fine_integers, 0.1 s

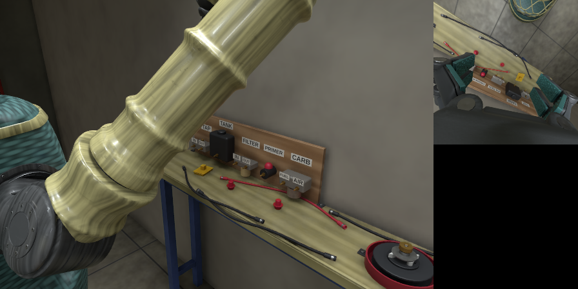R 620 -144 408, 0 0 -100, 0 100 0, 112. Camera -135 -634 565, 79 50 -36, 53 -85 -2
61987,-14385,40761,-3,-31416,-3,11200

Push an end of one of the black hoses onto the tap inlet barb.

62006,-14434,40738,-3,-31416,-3,7197
